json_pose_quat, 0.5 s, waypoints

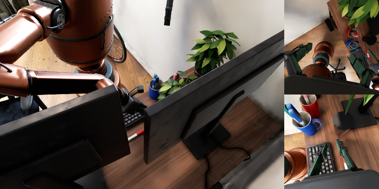R 485 -406 93, 46 30 -83, 71 -69 14, 36. L 514 -35 353, 1 -1 -100, 3 -100 1, 138. Camera 555 -810 822, -12 55 -82, 98 21 0
{"right": {"position": [0.485, -0.406, 0.093], "rotation": [0.045, -0.875, -0.388, -0.286], "gripper": 0.036}, "left": {"position": [0.514, -0.035, 0.353], "rotation": [0.004, 1.000, 0.017, 0.003], "gripper": 0.138}}

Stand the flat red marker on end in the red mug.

{"right": {"position": [0.468, -0.490, 0.057], "rotation": [0.011, -0.923, -0.384, -0.038]}, "left": {"position": [0.515, -0.036, 0.353]}}
